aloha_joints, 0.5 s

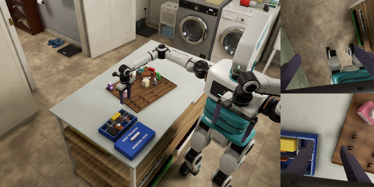R joints 60 89 -68 84 -90 82 76, 370 -598 105, 1 0 -100, -99 -16 -1, 63. L joints 154 22 -126 78 -34 101 -138, 412 156 483, 0 0 -100, 0 -100 0, 128. Torso joints 386. Base. Camera 1139 378 1259, -51 -55 -66, -74 67 1
[2.696, 0.385, -2.206, 1.369, -0.590, 1.756, -2.410, 1.00, 1.053, 1.554, -1.192, 1.469, -1.569, 1.425, 1.329, 0.49, 0.386, 0.000, 0.000, 0.000]

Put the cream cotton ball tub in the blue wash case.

[2.696, 0.385, -2.207, 1.370, -0.591, 1.754, -2.410, 1.00, 1.017, 1.929, -1.393, 1.636, -1.393, 1.215, 1.141, 0.49, 0.386, 0.000, 0.000, 0.000]
